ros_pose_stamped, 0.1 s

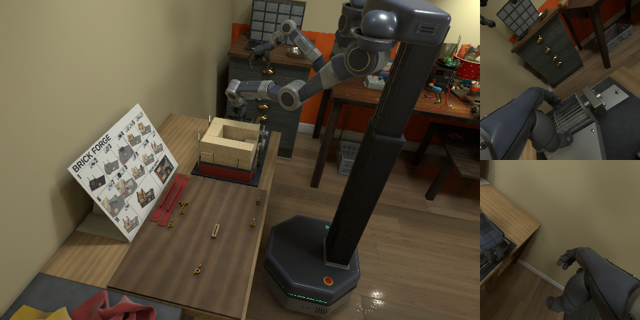R 460 -384 263, 0 0 -100, 100 0 0, 64, tips 15 7 125, 24 86 125, 6 86 125, -10 40 66, -21 39 59. L 490 -174 64, -3 0 -100, 1 100 0, 60, tips 16 -13 125, 23 -89 128, 7 -88 125, -10 -43 56, -22 -42 51. Base. Camera 278 1178 832, 12 -80 -59, -98 -20 8
right_pose: {position: {x: 0.4597, y: -0.3839, z: 0.2633}, orientation: {x: 0.708, y: 0.706, z: 0.000, w: 0.003}}
right_gripper: {position: 0.0639}
right_thumb: {thumb_x: 0.0151, thumb_y: 0.0073, thumb_z: 0.1245}
right_index: {index_x: 0.0240, index_y: 0.0860, index_z: 0.1254}
right_middle: {middle_x: 0.0058, middle_y: 0.0863, middle_z: 0.1253}
right_ring: {ring_x: -0.0096, ring_y: 0.0403, ring_z: 0.0659}
right_little: {little_x: -0.0214, little_y: 0.0389, little_z: 0.0595}
left_pose: {position: {x: 0.4902, y: -0.1736, z: 0.0640}, orientation: {x: -0.005, y: -1.000, z: -0.002, w: 0.014}}
left_gripper: {position: 0.0602}
left_thumb: {thumb_x: 0.0158, thumb_y: -0.0134, thumb_z: 0.1246}
left_index: {index_x: 0.0227, index_y: -0.0890, index_z: 0.1277}
left_middle: {middle_x: 0.0065, middle_y: -0.0883, middle_z: 0.1255}
left_ring: {ring_x: -0.0103, ring_y: -0.0427, ring_z: 0.0557}
left_little: {little_x: -0.0219, little_y: -0.0417, little_z: 0.0510}
base: {forward: 0.0000, left: 0.0000, turn_left: 0.000}

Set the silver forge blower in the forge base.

right_pose: {position: {x: 0.4598, y: -0.3839, z: 0.2634}, orientation: {x: 0.708, y: 0.706, z: 0.000, w: 0.003}}
right_gripper: {position: 0.0641}
right_thumb: {thumb_x: 0.0154, thumb_y: 0.0072, thumb_z: 0.1241}
right_index: {index_x: 0.0239, index_y: 0.0858, index_z: 0.1253}
right_middle: {middle_x: 0.0058, middle_y: 0.0862, middle_z: 0.1252}
right_ring: {ring_x: -0.0098, ring_y: 0.0401, ring_z: 0.0655}
right_little: {little_x: -0.0212, little_y: 0.0389, little_z: 0.0589}
left_pose: {position: {x: 0.4899, y: -0.1729, z: 0.0621}, orientation: {x: -0.005, y: -1.000, z: -0.001, w: 0.014}}
left_gripper: {position: 0.0626}
left_thumb: {thumb_x: 0.0158, thumb_y: -0.0114, thumb_z: 0.1246}
left_index: {index_x: 0.0227, index_y: -0.0910, index_z: 0.1277}
left_middle: {middle_x: 0.0065, middle_y: -0.0903, middle_z: 0.1255}
left_ring: {ring_x: -0.0107, ring_y: -0.0422, ring_z: 0.0561}
left_little: {little_x: -0.0215, little_y: -0.0417, little_z: 0.0511}
